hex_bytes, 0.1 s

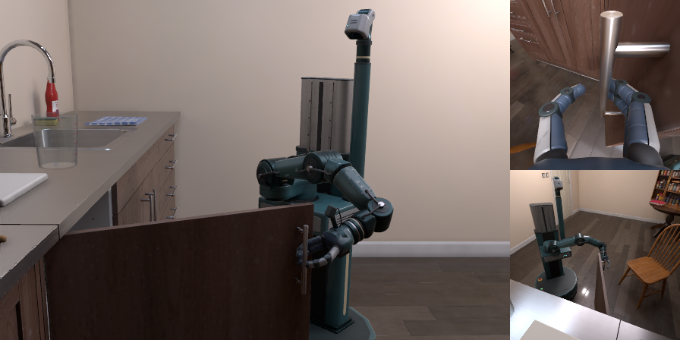R 122 447 1101, -82 35 -45, -48 -1 88, 22, tips 0 -20 121, 10 16 121, -10 18 124. Camera 1206, 0 21 98, 100 -1 0

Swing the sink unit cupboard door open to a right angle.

80471180B8A882A7BB41B80077E80A8008E67EB8008B17E6
